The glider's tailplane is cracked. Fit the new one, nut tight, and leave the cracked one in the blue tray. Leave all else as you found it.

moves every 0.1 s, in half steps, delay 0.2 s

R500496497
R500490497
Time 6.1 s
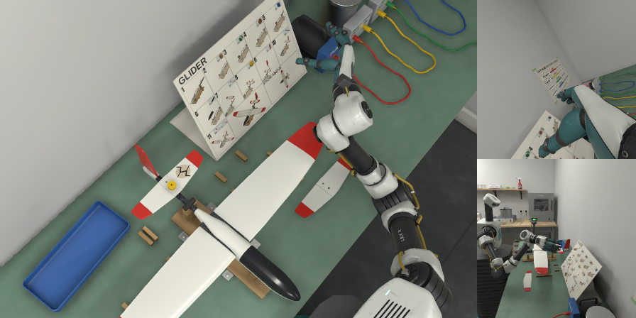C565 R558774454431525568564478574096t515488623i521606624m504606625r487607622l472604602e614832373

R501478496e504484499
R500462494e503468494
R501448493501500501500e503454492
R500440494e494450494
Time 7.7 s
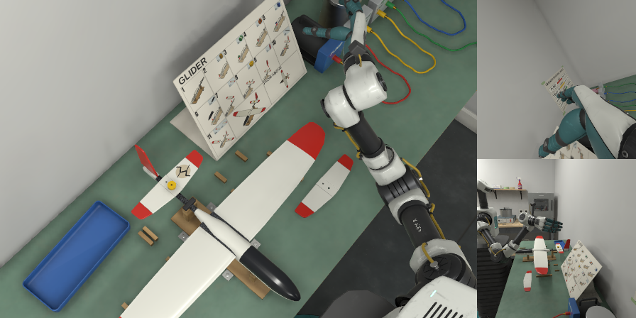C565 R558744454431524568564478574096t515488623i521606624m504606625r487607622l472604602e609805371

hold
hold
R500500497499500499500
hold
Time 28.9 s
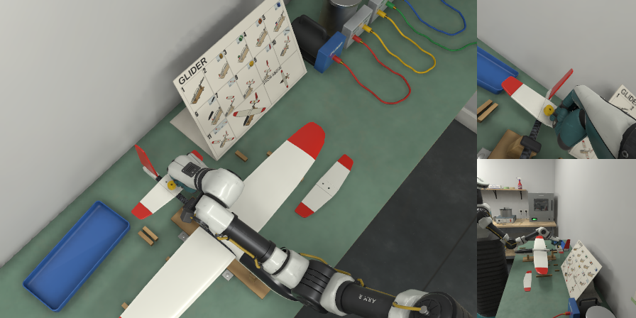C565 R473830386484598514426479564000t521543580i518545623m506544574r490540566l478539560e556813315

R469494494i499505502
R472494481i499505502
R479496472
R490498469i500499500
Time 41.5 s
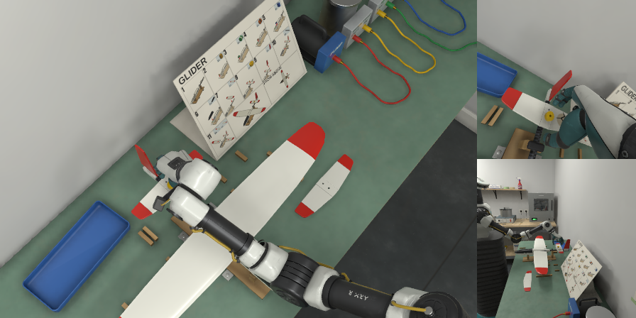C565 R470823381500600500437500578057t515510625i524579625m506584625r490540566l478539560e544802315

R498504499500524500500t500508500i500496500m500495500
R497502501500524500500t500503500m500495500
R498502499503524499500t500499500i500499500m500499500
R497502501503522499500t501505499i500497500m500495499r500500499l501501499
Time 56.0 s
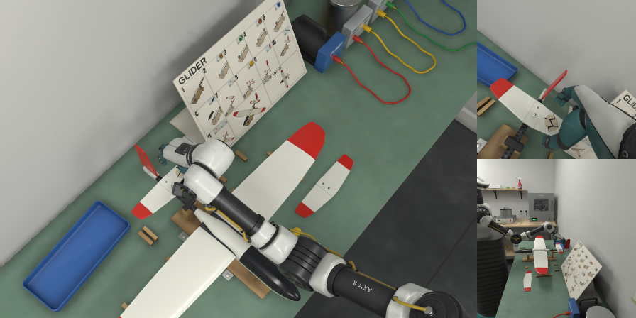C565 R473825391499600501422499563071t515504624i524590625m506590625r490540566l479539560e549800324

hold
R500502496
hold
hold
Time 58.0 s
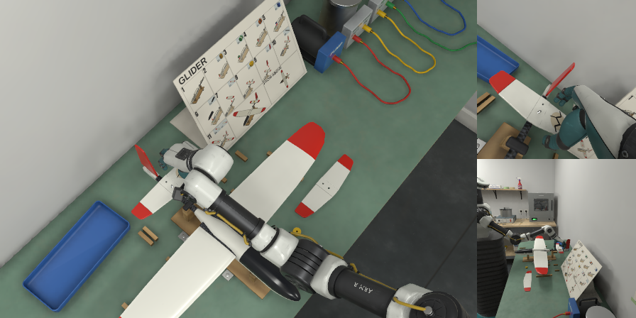C565 R474831390499600501422498563071t515504624i524590625m506590625r490540566l479539560e550803323

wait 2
R502496497
hold
Rt500513500i500488500m500488500
hold
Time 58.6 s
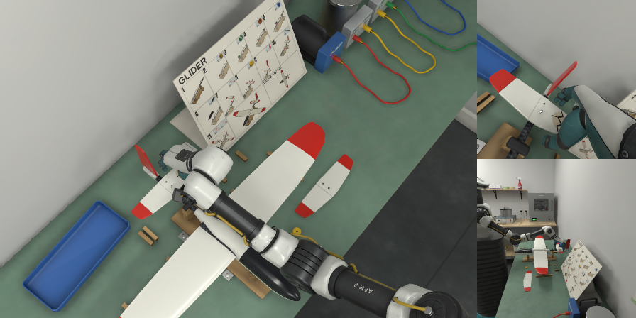C565 R474833390499600501422498563071t515504624i524590625m506590625r490540566l479539560e550803322

Rt500503500i500499500m500499500
Rt501506500i499498500m500500499r500500499l500500499
Rt501513499i499495500m500496499r500500497l500500497
Rt501518498i499491499m500491499l501500497
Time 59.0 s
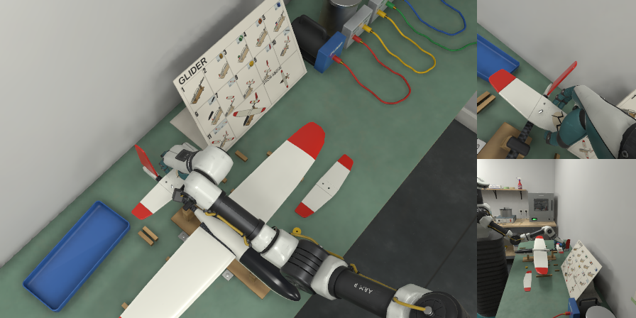C565 R474833390499600501422498563056t515512624i524583625m506583625r490540566l479539560e550803322

R501494498i500491499m500493499r500500497
R501492498t501517497i500489499m500491499r500500497l501501497
R502488497
R500484496i499490499r500500497l500500498
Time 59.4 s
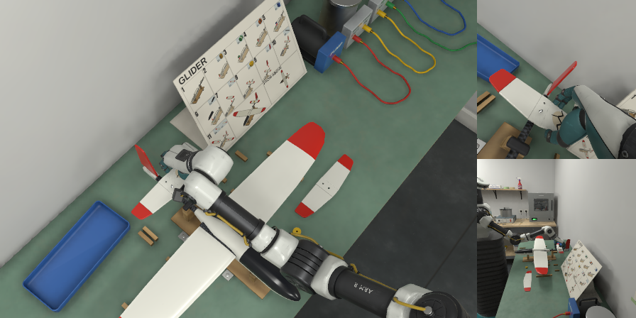C565 R474832391499600501422498563052t515514624i524581625m506581625r490540563l479539556e550803322

R500480496r500500497l500500498
R499476497
R502468497
R505456496502500504500r500501498l500501499
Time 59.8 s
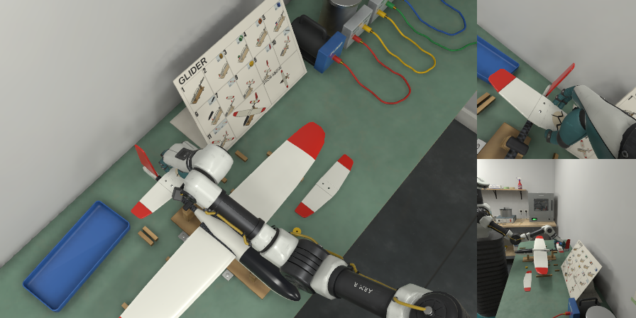C565 R474830390499600501422498563052t515514624i524581625m507580625r490540559l479540553e550803323

R508442491507500508500
R515428486512500516500
R520418482517500522500r499501499l500501499
R524414479522500526500
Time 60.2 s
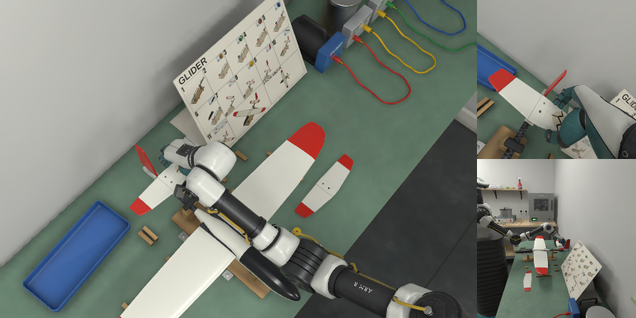C565 R475820389493600505423492563051t515514624i524581625m507580625r490541557l479541552e551804323

R521420480522500526500
R517432482519500523500r500502499
R511454488513500514500
R505476491
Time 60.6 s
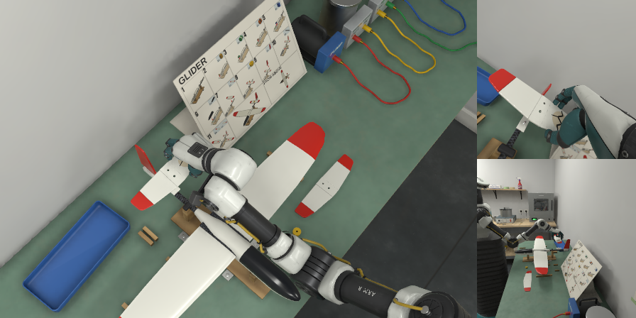C565 R478806387478596518426472561051t515514624i524581625m507580625r490541556l478542551e556809321

hold
hold
hold
R501496498 B500500501
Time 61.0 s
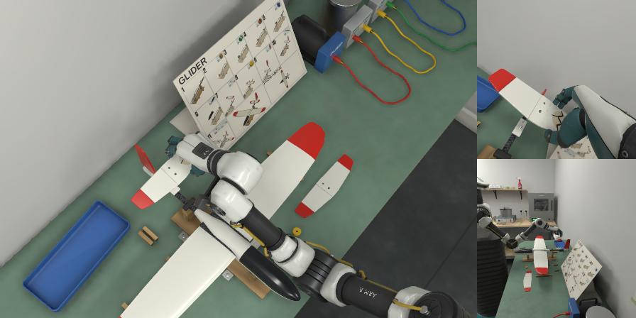C565 R479802386474594521427467560051t515514624i524581625m507580625r490543556l478542551e558811320

B503502510
B509506526
B515510543
B520513557
Rt502518497 B523515565
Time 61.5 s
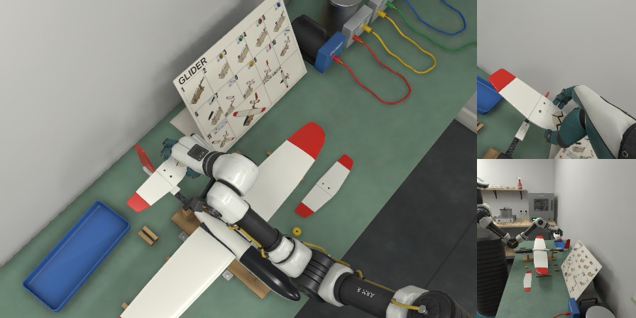C565 R474802383473594520425466557051t515514624i524581625m507580625r490543556l478542551e554811319

B523516566
B521514562
B517511551
B512508536
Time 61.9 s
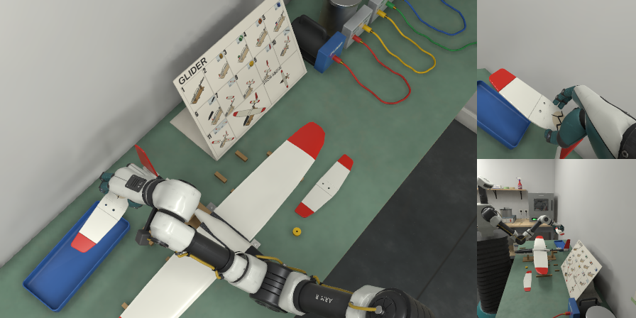C565 R438802360471594515416467543051t515514624i524581625m507580625r490543556l478542551e530811311

B506504516
hold
R504496499
hold
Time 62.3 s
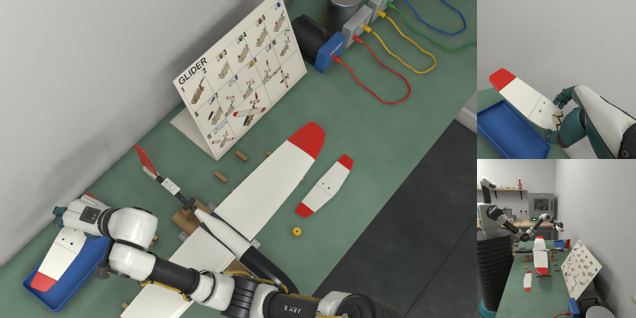C565 R420802344469594512412467534051t515514624i524581625m507580625r490543556l478542551e517811306

hold
hold
R494520503501504504500
R489544512503506506500
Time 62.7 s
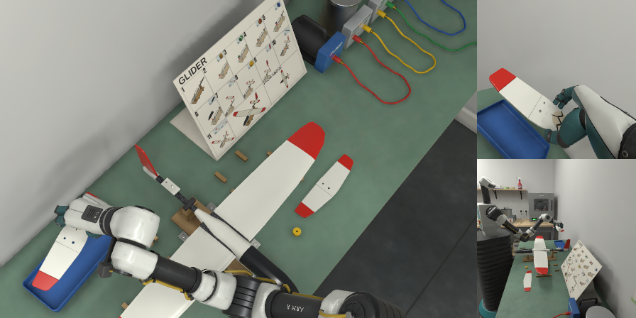C565 R421802344469594512412467534051t515514624i524581625m507580625r490543556l478542551e516811305

R482572519501510504500
R475584523500512503500
R475594520499514499500
R476592516497514494500
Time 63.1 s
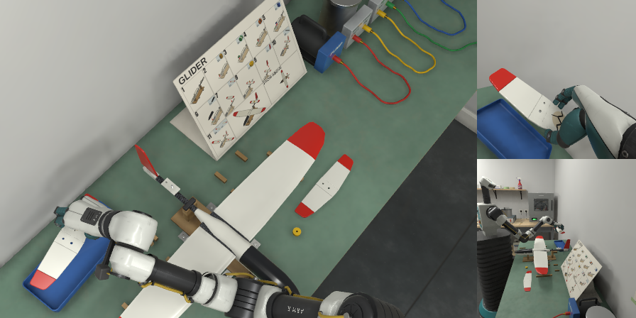C565 R418810346467593514414464537051t515514624i524581625m507580625r490543556l478542551e519813305

R482588510494514487500
R487580506488514478500
R493574504484512474500
R496566501483512469500
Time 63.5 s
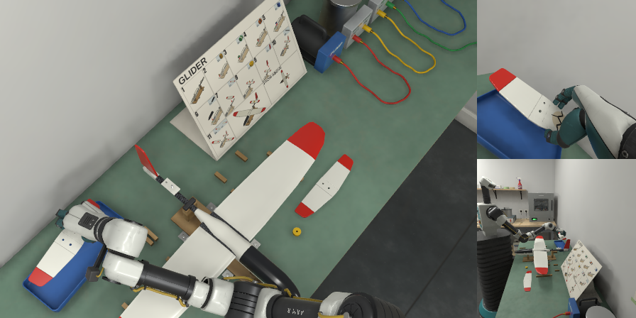C565 R413831350474596513417471547051t515514624i524581625m507580625r490543556l478542551e516812302

R499556501485510471500
R497542500486506475500
R500530500491504487500
R501516499497502494500
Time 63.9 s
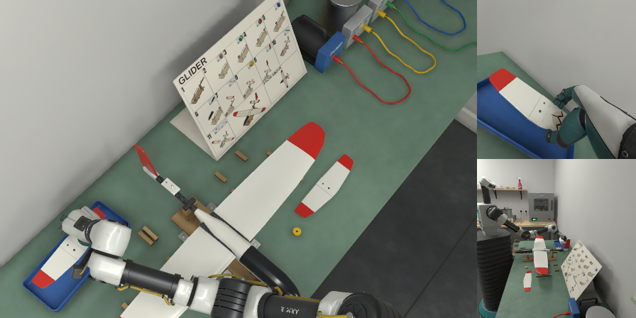C565 R413844351494600504417493555051t515514624i524581625m507580625r490543556l478542551e508803303

R503506497
hold
hold
R503502497
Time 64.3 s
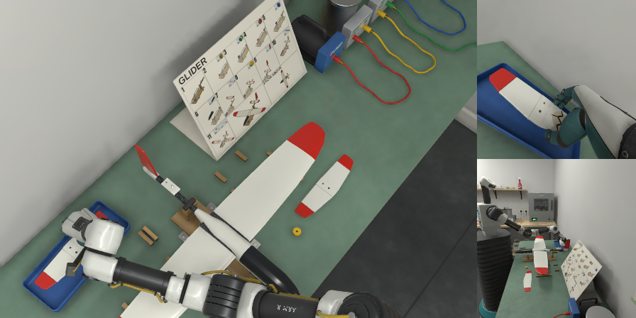C565 R413848351499600501417499556051t515514624i524581625m507580625r490543556l478542551e507802303

R506510497
R506520497497500500500
R506524497
R503524497
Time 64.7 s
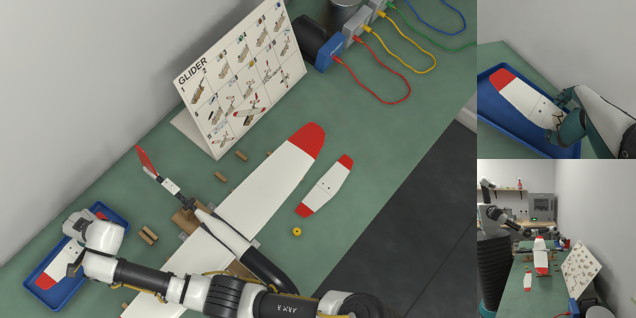C565 R413849351499600501417498556051t515514624i524581625m507580625r490543556l478542551e507802303

R503526497
R502522496
R501516499
R501510499
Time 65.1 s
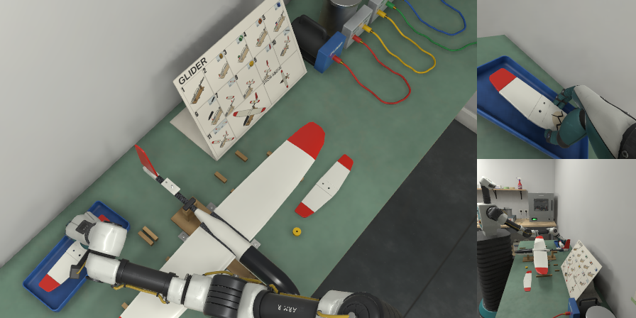C565 R413855351499600500417499556051t515514624i524581625m507580625r490543556l478542551e507802303

R501504499
R503500497
hold
hold
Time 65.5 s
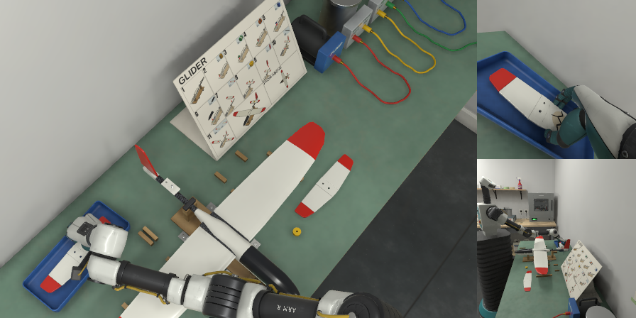C565 R413858351499600500417499556051t515514624i524581625m507580625r490543556l478542551e507802303

Rt500509499i500495500m500496499
Rt500501500i500499500m500499500
Rt500498500i500502500m500502500
Rt500497500i500503500m500503500
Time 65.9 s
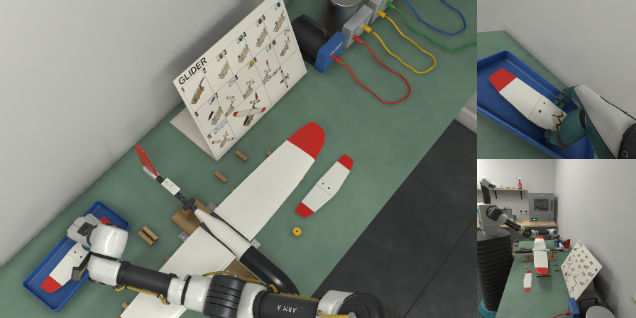C565 R413858351499600500417499556052t515514624i524581625m507581625r490543556l478542551e507802303

hold
Rt500499500
R501492499t500499500i500499500r500498504l500499501
R501484499r500499504l501498505
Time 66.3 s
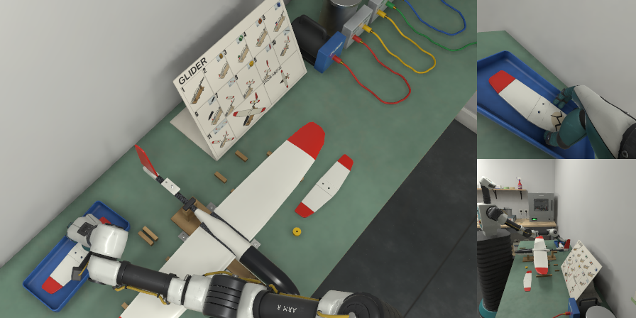C565 R413858351499600500417499556058t515511624i524584626m507583625r490543556l478542551e507802303

R501474499r500498507l500499504
R503464497l500499503
R503454497504494504500r500500503l500500502
R503440497508486512500r500500502
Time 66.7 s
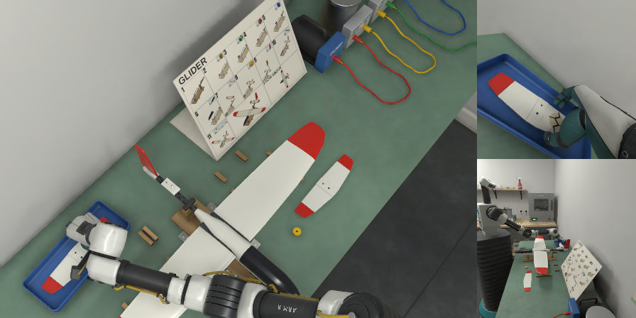C565 R413855351499600500417499556058t515510624i524583626m507584625r490540563l478540555e507802304

R504428496510480520500r500500502l500500502
R507414496511478525500r500500502
R507402496510478526500l500500502
R510394496510480526500r500500501
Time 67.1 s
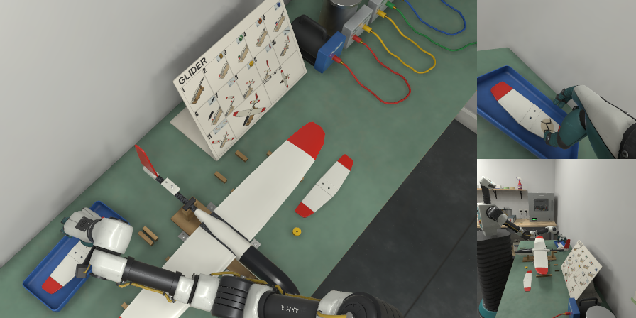C565 R413844351489599505413489548058t515510624i524583626m507584625r490540565l478540557e511807304

R516390499507482523500l501500501
R520388498506484519500
R527386500502482514500
R537396499501480510500
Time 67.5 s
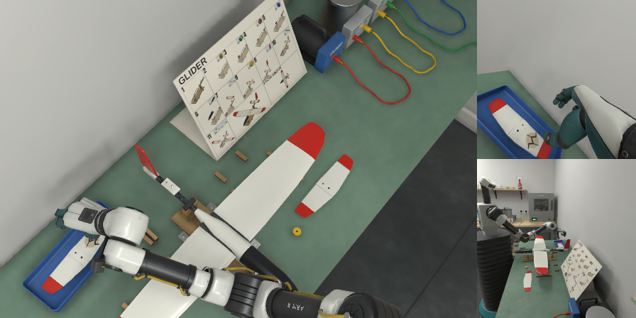C565 R415821351471595509411470534058t515510624i524583626m507584625r490540566l479540559e519812309

R552412501500478508500
R566436502501476507500
R585460505501472507500
R600480504502472509500
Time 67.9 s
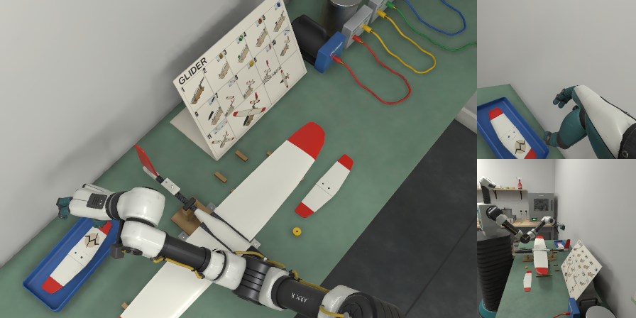C565 R422805351464593505409464522058t515510624i524583626m507584625r490540566l479540559e523811316

R605492503502474509500
R599498500501478507500
R588498499501482501500
R571498498502486496500
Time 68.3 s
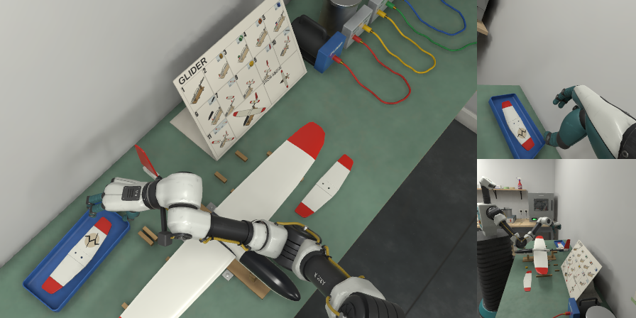C565 R441802352458591501409458505058t515510624i524583626m507584625r490540566l479540559e546810335

R552496499502488493500
R527498497
R509498498497496497500
hold
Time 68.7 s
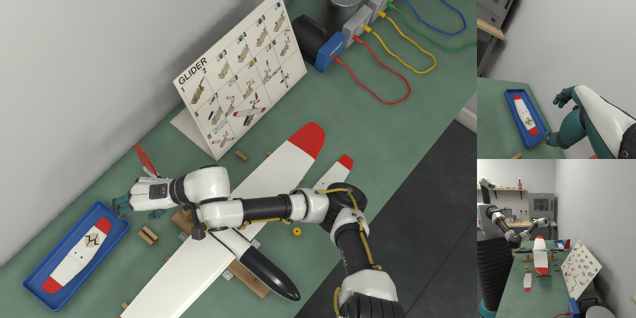C565 R454802352460592499408460496058t515510624i524583626m507584625r490540566l479540559e570794353

hold
hold
hold
hold
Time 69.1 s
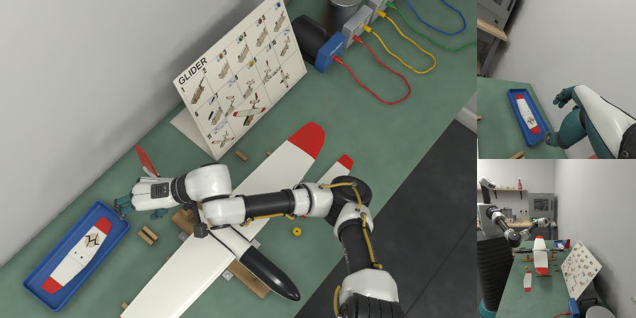C565 R454802352461592497408461496058t515510624i524583626m507584625r490540566l479540559e572790356

R497498497
hold
hold
hold
B499500499
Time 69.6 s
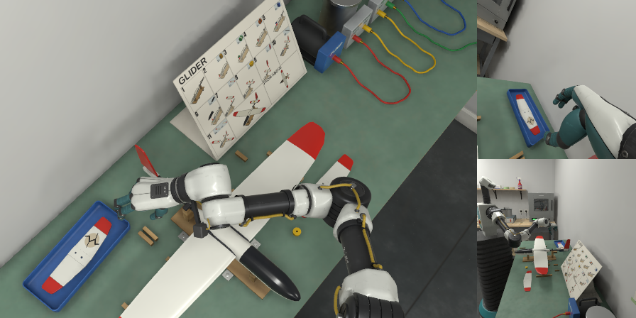C565 R454802352461592497408461496058t515510624i524583626m507584625r490540566l479540559e572791355

B497498492
B494495480
B490492466
B485489453
B482486443
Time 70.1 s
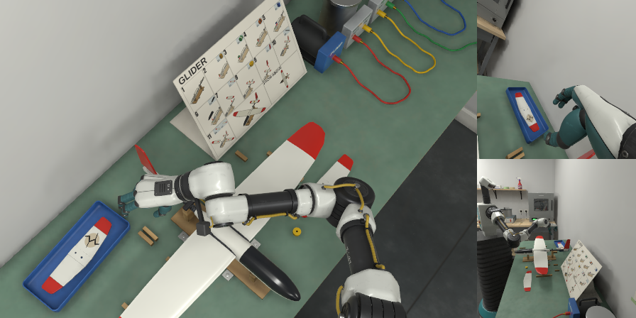C565 R459802357461592499408461499058t515510624i524583626m507584625r490540566l479540559e581790356

B479485435
B476483427
B475482422
B474482419
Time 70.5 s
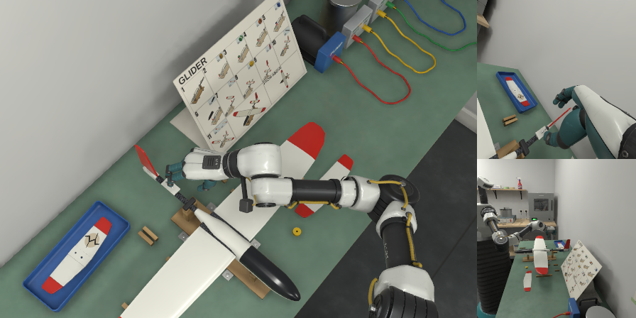C565 R486802375461592504409461512058t515510624i524583626m507584625r490540566l479540559e603790356

B474483420
B475483422
B477483427
B479484434
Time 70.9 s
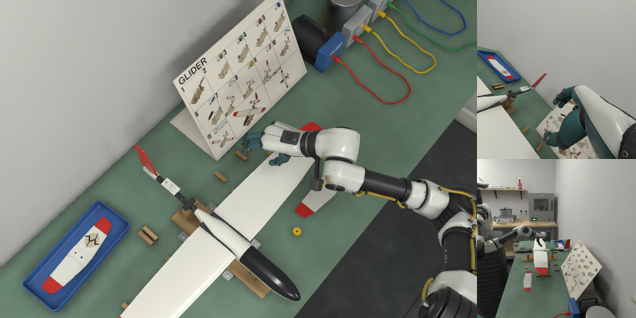C565 R531802393463592513414461533058t515510624i524583626m507584625r490540566l479540559e640791348

B482487443
B485490454
B489492466
B494495479
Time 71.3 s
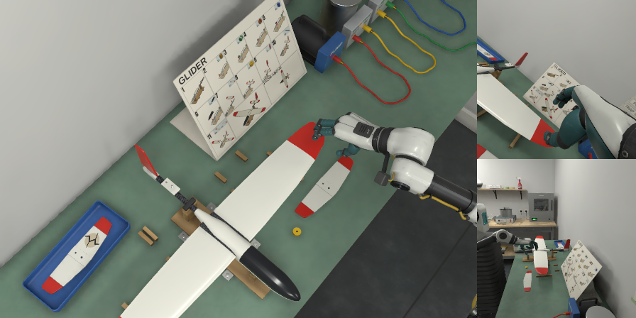C565 R572802400466592520422461549058t515510624i524583626m507584625r490540566l479540559e670791336

hold
hold
hold
hold
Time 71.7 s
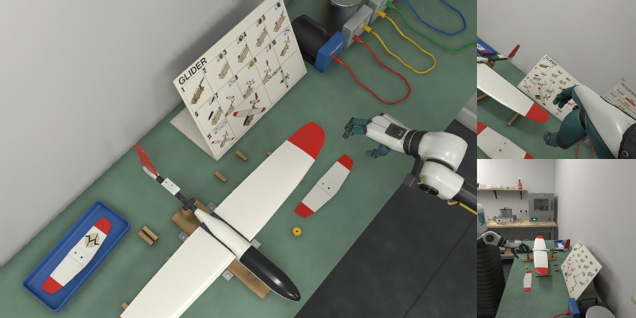C565 R586802400467592522426461554058t515510624i524583626m507584625r490540566l479540559e679791330

hold
hold
hold
hold
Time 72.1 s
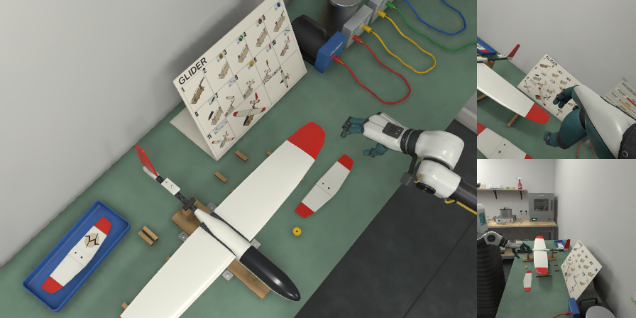C565 R585802401468592522425461554058t515510624i524583626m507584625r490540566l479540559e679791330

hold
Ri500501500
Rt500496501i499505501m499492498
Rt500489501i496512501m498478487
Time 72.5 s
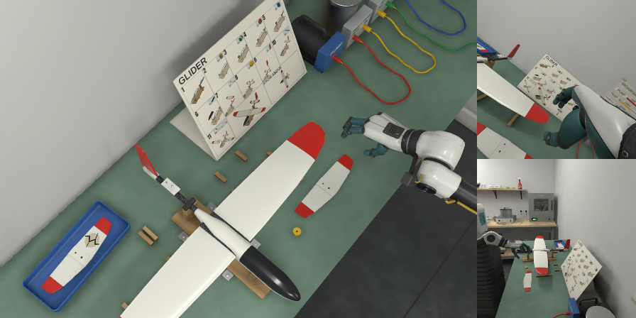C565 R585802401468592522425461554058t515510624i524583626m507584625r490540566l479540559e679791330

Rt500483500i494517499m499463466
Rt500483498i494516497m501471458
Rt500489498i495510498m501485466
hold
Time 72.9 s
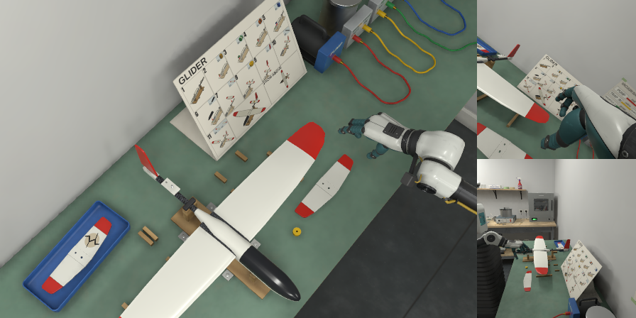C565 R585802401468592522425461554066t515493625i518601625m505547592r490540566l479540559e679791330

Rm500499494
Rm500500498
R498506498t500507501i500493501
R500530498t500511501i500488501
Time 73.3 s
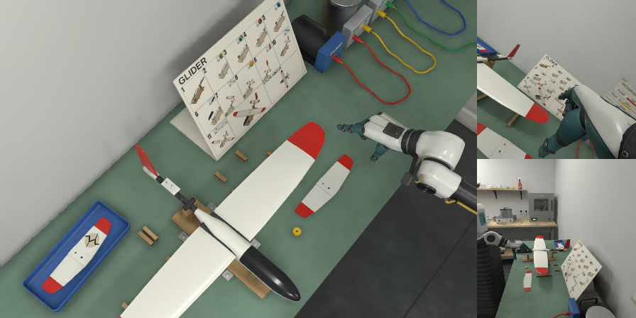C565 R585802401468592522425461554071t515488623i515605624m506543575r490540566l479540559e679791330

R502560498t500513500i500488500
R502586498499502496500t500511496
R500604500493502491500t500511491i500491489
R498608500490502486500t500505493i500495492
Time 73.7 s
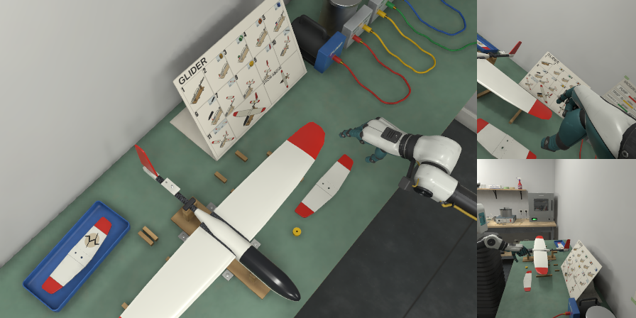C565 R586812401468592522425462554049t515503623i515590625m506544575r490540566l479540559e678797326

R496606501489500482500t500503495i500497492
R496604501486500477500t500503498i500500501
R496600501482502475500t499501498i499500500
R494590501482502473500i500499498
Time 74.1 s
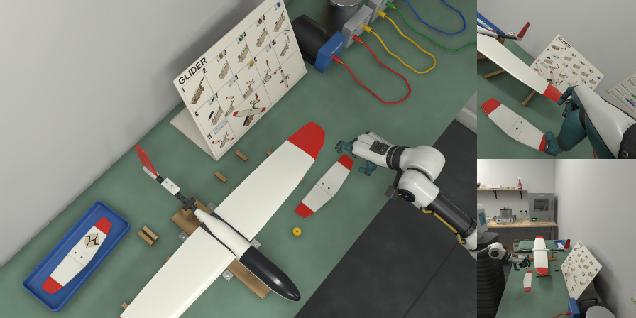C565 R586831401477596516422472557039t515509616i515584616m506544575r490540566l479540559e669809322

R493580503482500473500t500499499i500499497
R491562503484500475500
R491546503485500479500
R494530501
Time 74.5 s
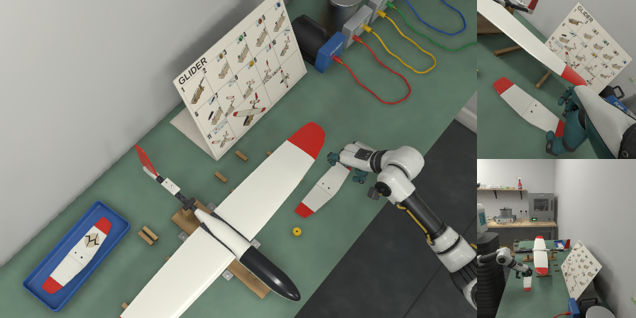C565 R586849402494600504420493559038t515510614i515583615m506544575r490540566l479540559e652818320

R496520499
hold
hold
hold
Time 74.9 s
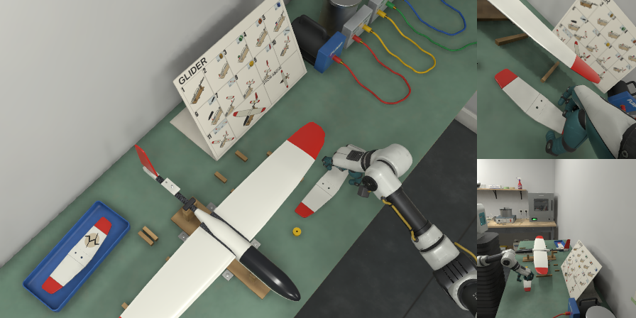C565 R585856402501600499419502559038t515510614i515583615m506544575r490540566l479540559e643819321

hold
R498502498
R498508500
R496512501
R491512505
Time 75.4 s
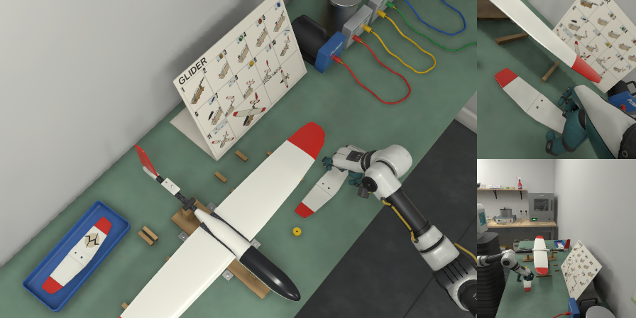C565 R585856402501600499419502559038t515510614i515583615m506544575r490540566l479540559e642819320

R489514506
R491514507
R493510503
R496508501
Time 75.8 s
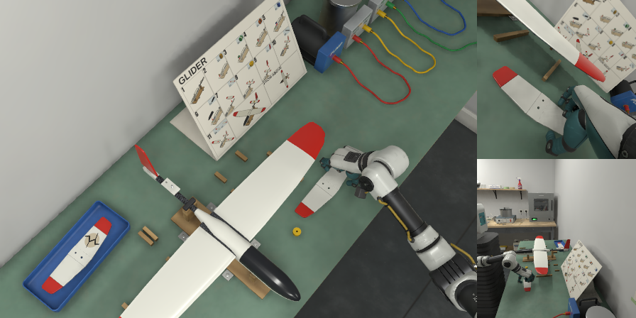C565 R584859403501600499419502559038t515510614i515583615m506544575r490540566l479540559e640820320

R498506500
R498504500
R500502498
hold
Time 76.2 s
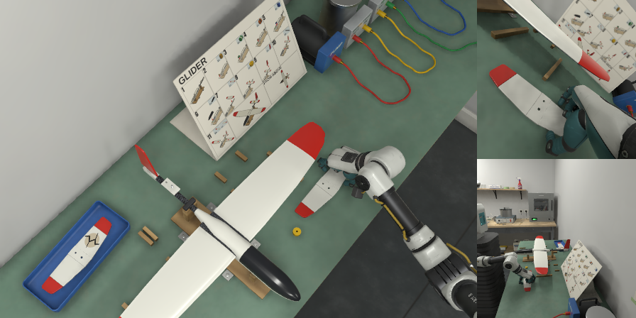C565 R583862404501600499419502559038t515510614i515582614m506544575r490540566l479540559e638820320

Ri499502500
hold
Ri499502501
R500504498t501506493i501495493
R500508498
hold
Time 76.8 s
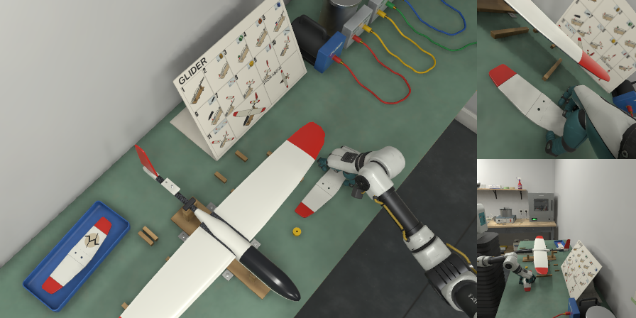C565 R583862404501600499419501559038t515510614i515583614m506544575r490540566l479540559e638820320

R499500496t499500502i500499501
Rt499502503i500496502m500500498r500500498l500500499
R501498496m500500497r500500497l500500498
Rt501505498i501495497m500500497l500500498
